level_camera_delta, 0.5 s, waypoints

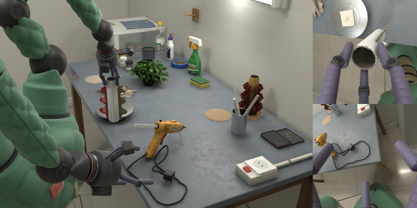R -46 574 737, 69 48 54, 62 -1 -78, 102. L -180 574 1323, 4 93 36, 81 18 -56, 46. Camera 1574, 0 46 89, 100 0 0

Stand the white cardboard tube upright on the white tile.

R500500500 L489496600500500500495
